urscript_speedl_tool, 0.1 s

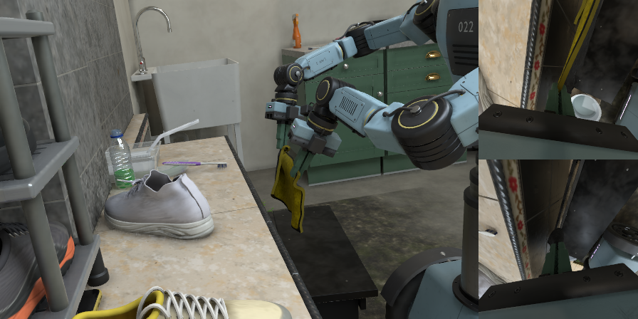R 90 347 1257, -20 94 -29, 82 32 48, 3. L 102 349 1005, -47 88 11, 88 46 10, 3. Camera 1048, -3 29 96, 99 11 0

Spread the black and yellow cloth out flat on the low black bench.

speedl(in_tool([0.000, 0.000, 0.000, 0.00, 0.00, 0.00]), a=5) # right
rq_move(249) # right
speedl(in_tool([0.000, 0.000, 0.000, 0.00, 0.00, 0.00]), a=5) # left
rq_move(255) # left
